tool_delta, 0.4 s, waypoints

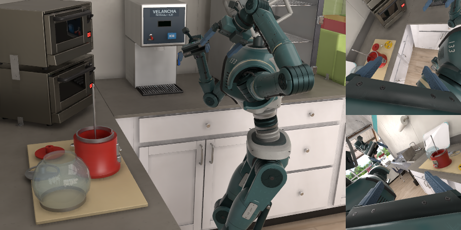R 97 418 1916, -11 7 -99, -92 36 13, 110. L 161 320 1578, -54 73 41, 84 42 36, 110. Base. Camera 1672, 1 34 94, 100 -2 0

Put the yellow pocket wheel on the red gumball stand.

L496493501500500496500
